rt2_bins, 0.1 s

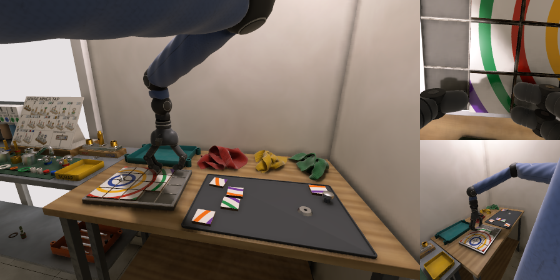R 738 -2 37, 0 0 -100, -44 90 0, 50, tips 0 -36 160, 15 36 162, -15 36 162. Base. Camera 225 -571 390, 79 54 -29, 56 -83 -1

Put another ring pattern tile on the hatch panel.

0 128 123 135 128 128 128 171 128 128 128 128 128 128 128 128 128 128 128 128
